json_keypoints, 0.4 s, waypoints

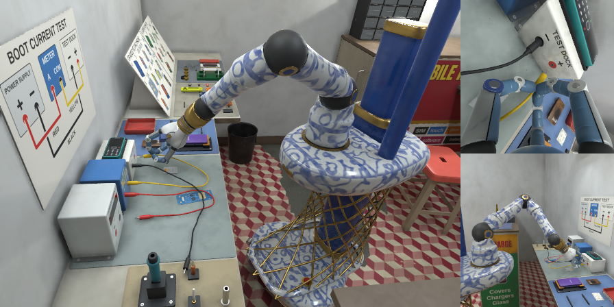R 608 -195 48, 67 -24 -70, 2 -94 35, 2, tips 0 -11 132, 5 3 130, -8 6 132. Base. Camera 742 639 622, -37 -74 -56, -91 42 5
{"arm": {"points": [527.3, -165.9, 131.4, 607.9, -185.0, 43.8, 608.4, -205.3, 51.4], "thumb": [0.0, -10.6, 131.9], "index": [4.9, 3.0, 130.3], "middle": [-8.5, 5.5, 132.2]}, "base": [0.0, 0.0, 0.000]}

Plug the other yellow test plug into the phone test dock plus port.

{"arm": {"points": [527.0, -165.7, 131.5, 607.7, -185.6, 44.3, 608.1, -204.3, 51.2], "thumb": [0.0, -4.1, 127.2], "index": [-2.0, -0.9, 125.3], "middle": [1.5, -0.3, 125.4]}, "base": [0.7, 0.0, 0.000]}
